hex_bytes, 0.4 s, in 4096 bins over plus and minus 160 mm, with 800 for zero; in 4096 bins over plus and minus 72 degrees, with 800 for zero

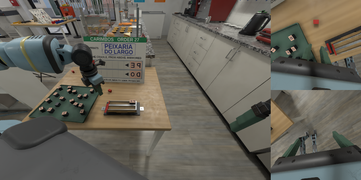R 308 225 70, 0 100 0, 91 0 -41, 110. L -204 362 346, 1 100 1, 78 0 -63, 29. Base. Camera 439, 0 71 70, 100 0 0

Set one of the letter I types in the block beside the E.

8008008008008008000005F42CA7FA8057FE487BC5800800800
